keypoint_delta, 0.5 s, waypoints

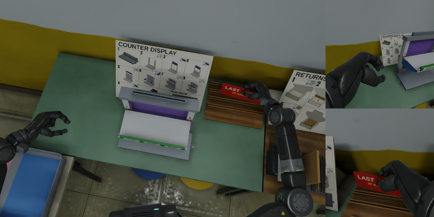R 381 1030 494, -58 75 32, 33 -15 93, 0, tips 18 43 123, 23 57 127, 4 55 126, -12 63 122, -28 65 109. L -354 928 296, 65 75 11, -12 24 -96, 19, tips 15 -30 124, 24 -63 125, 6 -64 125, -10 -40 66, -21 -39 59. Base. Camera 1163, 2 93 37, 100 -2 0

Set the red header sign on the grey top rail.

R474465492500500501500500501t502517492i498489497m501490495l500500500 L500500500501499504500501496t500501500i500500500m500500500r500500500l500500500 B500500500
